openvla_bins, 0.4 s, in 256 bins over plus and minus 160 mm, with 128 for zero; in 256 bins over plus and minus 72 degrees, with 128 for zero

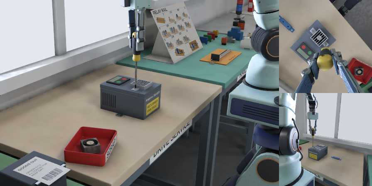R -10 -171 1318, 1 93 38, 52 32 -79, 31. Base. Camera 593, 3 -93 -36

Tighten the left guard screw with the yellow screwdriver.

129 119 125 128 105 119 41 128 128 128
